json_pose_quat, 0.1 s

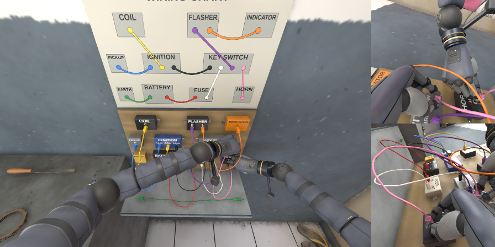R 590 -227 116, 63 27 -73, 4 92 38, 0, tips 14 37 125, 16 59 126, 7 45 64, -10 43 57, -22 41 51. L 588 -199 231, 63 -23 -74, -6 94 -34, 0, tips 9 -36 125, 21 -54 127, 7 -45 63, -10 -43 56, -22 -42 51. Base. Head 0 39. Camera 135 -1 742, 78 -1 -62, -1 -100 0
{"right": {"position": [0.590, -0.227, 0.116], "rotation": [0.324, 0.085, 0.926, 0.174], "gripper": 0.000, "thumb": [0.014, 0.037, 0.125], "index": [0.016, 0.059, 0.126], "middle": [0.007, 0.045, 0.064], "ring": [-0.010, 0.043, 0.057], "little": [-0.022, 0.041, 0.051]}, "left": {"position": [0.588, -0.199, 0.231], "rotation": [0.325, -0.084, 0.929, -0.154], "gripper": 0.000, "thumb": [0.009, -0.036, 0.125], "index": [0.021, -0.054, 0.127], "middle": [0.007, -0.045, 0.063], "ring": [-0.010, -0.043, 0.056], "little": [-0.022, -0.042, 0.051]}, "base": [0.000, 0.000, 0.000], "head": [-0.008, 0.672]}

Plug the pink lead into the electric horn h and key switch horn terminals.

{"right": {"position": [0.591, -0.228, 0.115], "rotation": [0.324, 0.086, 0.926, 0.174], "thumb": [0.015, 0.047, 0.122], "index": [0.017, 0.050, 0.123], "middle": [0.007, 0.045, 0.065], "ring": [-0.010, 0.043, 0.056], "little": [-0.021, 0.041, 0.052]}, "left": {"position": [0.591, -0.198, 0.230], "rotation": [0.326, -0.086, 0.929, -0.153], "thumb": [0.016, -0.056, 0.119], "index": [0.020, -0.037, 0.119], "ring": [-0.010, -0.044, 0.056], "little": [-0.021, -0.041, 0.052]}}
